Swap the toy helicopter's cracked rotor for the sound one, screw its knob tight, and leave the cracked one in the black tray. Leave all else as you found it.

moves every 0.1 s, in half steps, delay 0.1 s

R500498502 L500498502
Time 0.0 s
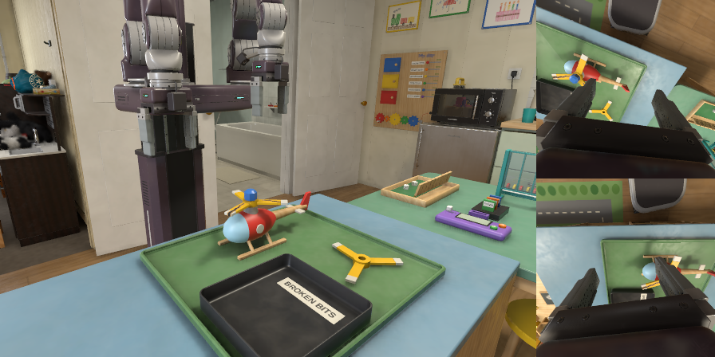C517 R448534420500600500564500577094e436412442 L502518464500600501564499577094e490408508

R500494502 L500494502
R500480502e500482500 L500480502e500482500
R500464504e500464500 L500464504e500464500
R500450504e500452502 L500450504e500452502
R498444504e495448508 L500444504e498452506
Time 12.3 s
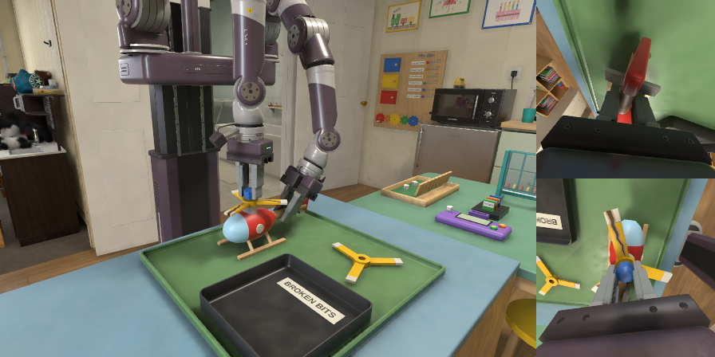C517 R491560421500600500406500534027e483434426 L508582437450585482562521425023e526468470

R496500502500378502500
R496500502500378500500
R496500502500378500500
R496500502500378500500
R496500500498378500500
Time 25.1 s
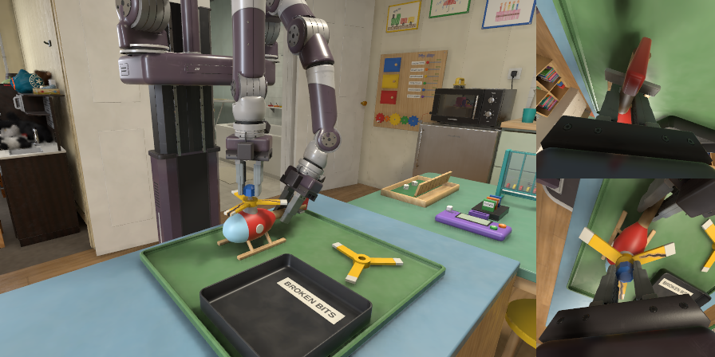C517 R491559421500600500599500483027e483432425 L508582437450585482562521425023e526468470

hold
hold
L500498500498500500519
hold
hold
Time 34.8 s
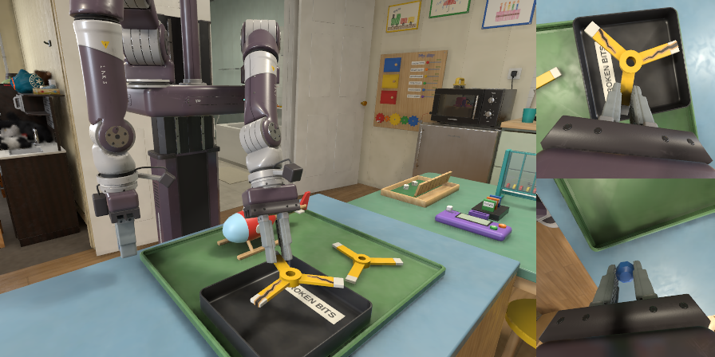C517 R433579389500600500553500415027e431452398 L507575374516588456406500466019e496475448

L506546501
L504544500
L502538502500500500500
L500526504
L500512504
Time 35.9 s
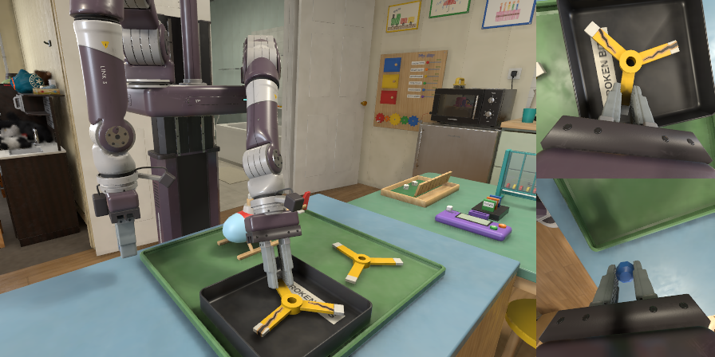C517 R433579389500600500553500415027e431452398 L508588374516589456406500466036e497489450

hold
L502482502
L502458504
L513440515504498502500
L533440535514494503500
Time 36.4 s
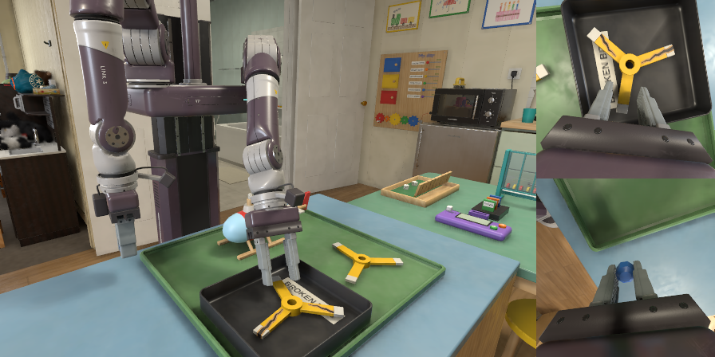C517 R433579389500600500553500415027e431452398 L508582374516588456406500466042e497480449

L560460555522492504500
L582490575528490506500
L597512586525488508500
L601520587515488507500
L601520583504490504500
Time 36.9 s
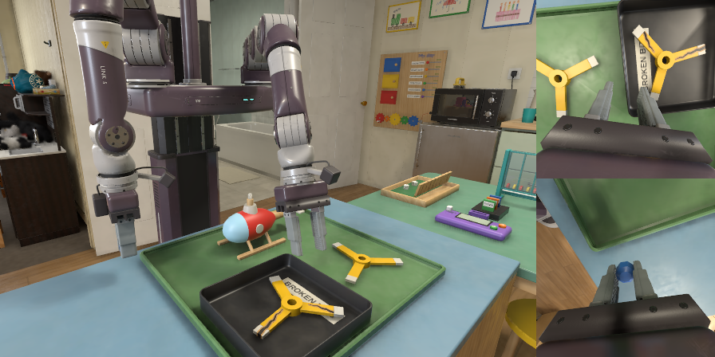C517 R433579389500600500553500415027e431452398 L527578390514596474409502459042e512469450

L598516576494490499500
L585512563490490495500
L562510547490492495500
L536506529492496497500
L515502515
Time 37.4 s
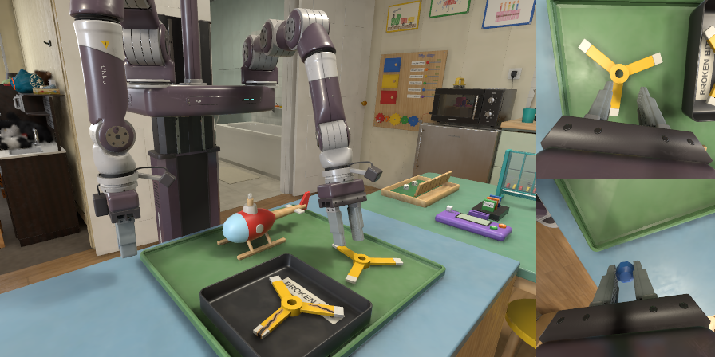C517 R433579389500600500553500415027e430452398 L548582405516594470412500452042e525467456

hold
hold
hold
hold
L498516504
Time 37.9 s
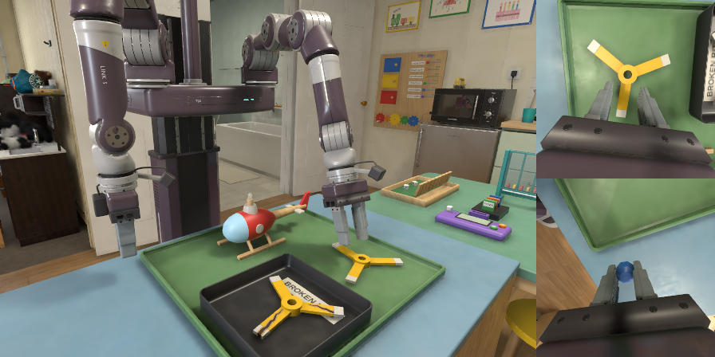C517 R433579389500600500553500415027e431452398 L549582406517594469412500452042e525467456

L496534506500498498500
L496540506
L498530502
L500518504
L500504502
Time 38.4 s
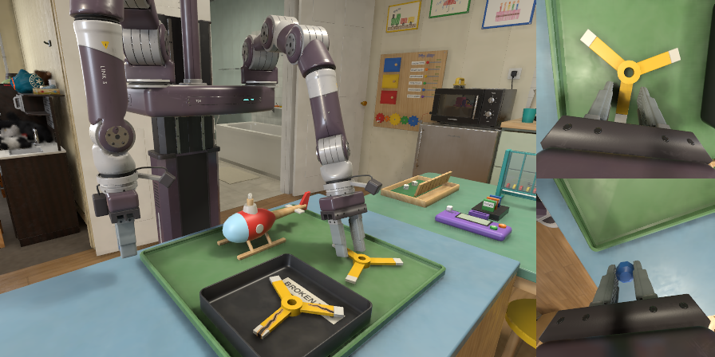C517 R433579389500600500553500415027e431452398 L548590406518594469413501451042e524475457

hold
L500496502498500500460
L500498504500500500460
L500498504500500500475
hold
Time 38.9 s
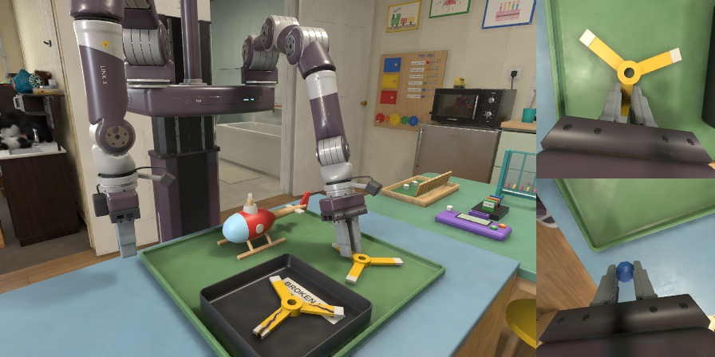C517 R433579389500600500553500415027e431452398 L548590406518593469413500451019e524476457

hold
hold
R500494504 L500494502
R500482504e500486500 L500482502e502486498
R500466504e500470500 L500466504e500470500
R500452504e500456500 L500452504e500454500
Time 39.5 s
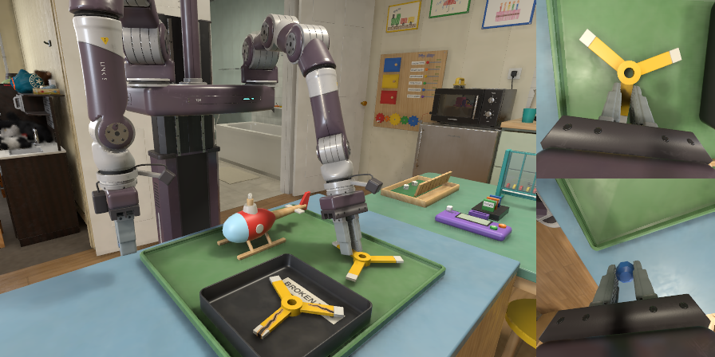C517 R433575389500600500553500415027e430448398 L548587406518593469413500451019e524472457

R500446504e502450498 L500446504e500448498
R502448504e502452498 L498448504e500450498
R502454502e502456498 L500452504e500454500
R500454502e500456498 L500452504e500456500
R500454502e500456500 L500454502e500456500
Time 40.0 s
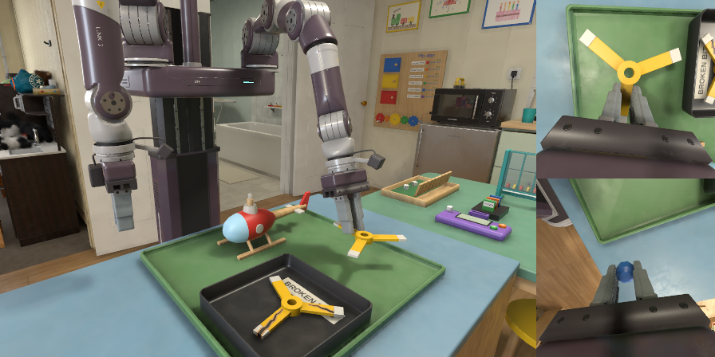C517 R433564389500600500553500415027e431438398 L548575407518593469413500451019e524462457

R500456504e500458500 L498456502e500460498
R500464504e502466498 L498464504e502466498
R500476504e502478498 L500474504e502476498
Le502494500
hold
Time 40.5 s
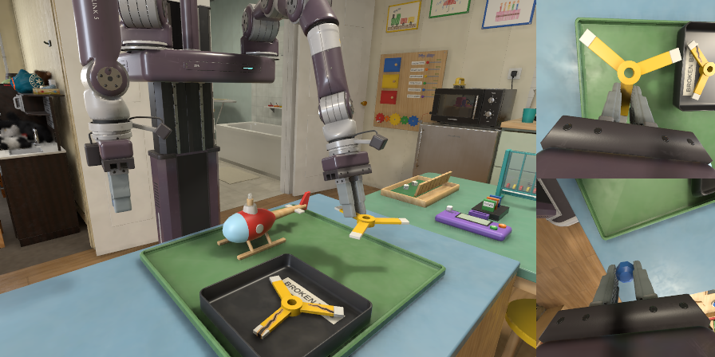C517 R433555389500600500553500415027e431428398 L548566406518593469413500451019e524452457

hold
hold
hold
L496474504500498500500
L485452507500494500500
L450454516502482502500
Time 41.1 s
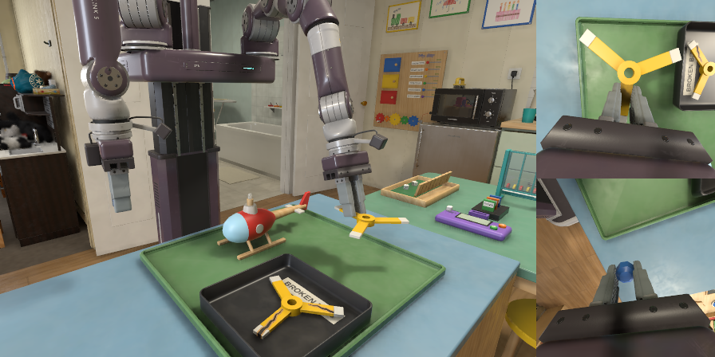C517 R433555389500600500553500415027e431428398 L548563406518593469413500450019e523448458

L413470527504468504500
L389480533504458502500
L379482534504452502500
L375484534502452500500
L375484536502452500500
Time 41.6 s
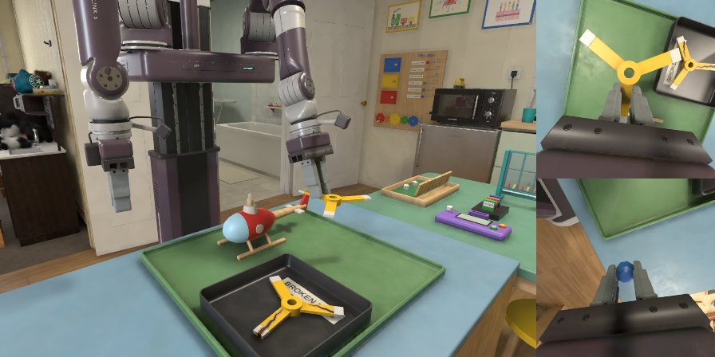C517 R432555389500600500553500415027e431428398 L527556411525594477431500428019e506443462

L375484536500450498500
L375484534500450498500
L379486534500452498500
L387490533498456498500
L420504523498470498500
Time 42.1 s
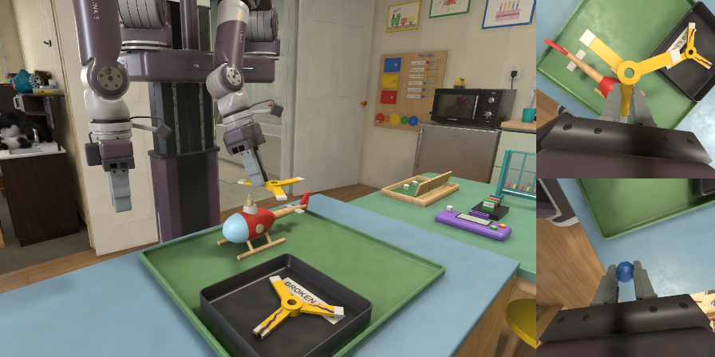C517 R432555389500600500553500415027e431428398 L492552420536593490472501404019e478442466

L459522515500484498500
L487522507
L498510504
hold
hold
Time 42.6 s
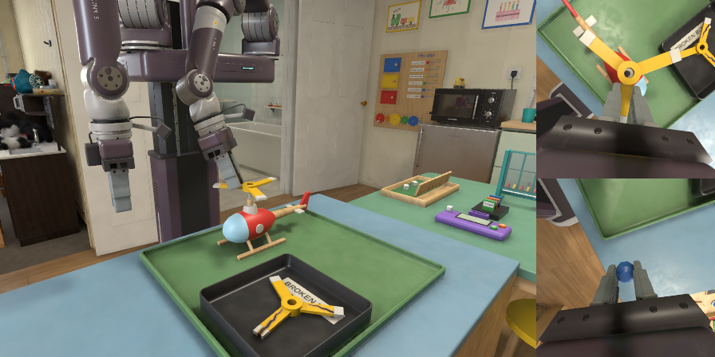C517 R433555389500600500553500415027e431428398 L484555422538592494483501402019e474446465

L500508504
L500518504
L500522502
L500518502
L500518502
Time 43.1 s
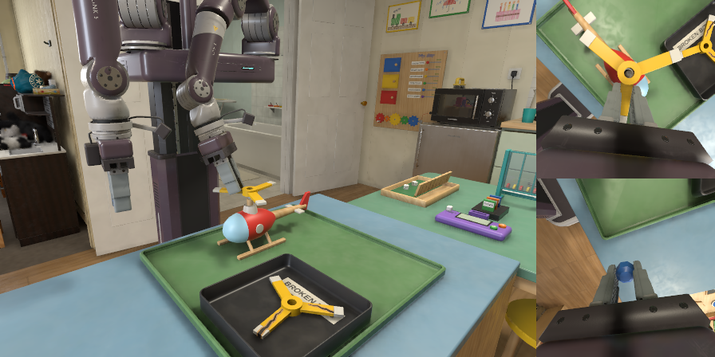C517 R433555389500600500553500415027e431428398 L484559422538592494483501402019e474450465

L500520504
L500518502
L500516502
L500510502
hold
